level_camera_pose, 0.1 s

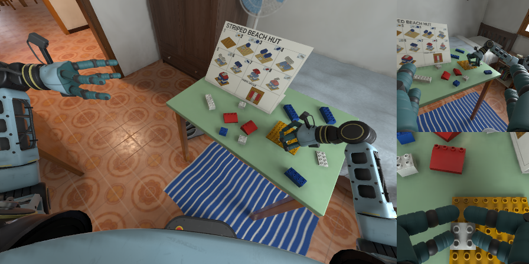R 336 502 342, -50 72 48, 69 -1 72, 3, tips 19 -11 105, 19 9 104, -19 18 109, -19 -18 109. L -233 230 337, 98 13 17, 20 -21 -96, 112, tips 19 66 131, 19 -66 131, -19 -66 131, -19 66 131. Base. Camera 1260, 0 81 58, 100 0 0
R584625335450572548569499572003t500500500i500500500m500500500r500500500 L442557334598513517520479404112t500500500i500500500m500500500r500500500 B500500500

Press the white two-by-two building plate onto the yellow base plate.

R584627335451572548569499572001i500499499m500490494r500510494 L442558334598513517520479404112
